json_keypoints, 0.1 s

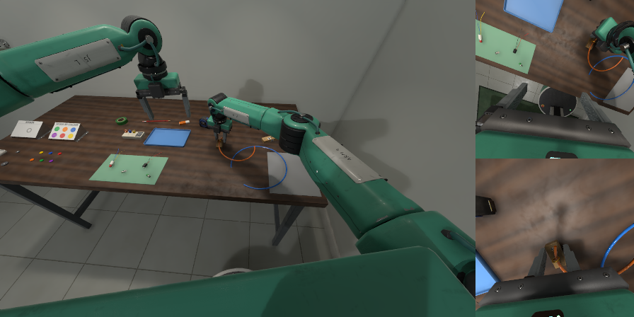R 782 0 835, 8 3 -100, -44 -90 -6, 35. L 625 158 1091, 0 0 -100, 0 -100 0, 110. Camera 136 -9 1381, 67 -8 -74, -12 -99 0
{"right": {"points": [772.6, -3.8, 954.6, 794.2, 24.4, 836.8, 770.4, -24.7, 833.3]}, "left": {"points": [625.2, 157.8, 1211.3, 625.0, 92.8, 1091.3, 624.9, 222.8, 1091.4]}}

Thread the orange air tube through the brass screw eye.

{"right": {"points": [772.5, -3.5, 955.0, 786.5, 9.0, 836.0, 777.8, -8.9, 834.8]}, "left": {"points": [625.2, 157.6, 1211.3, 625.1, 92.7, 1091.3, 625.0, 222.7, 1091.4]}}
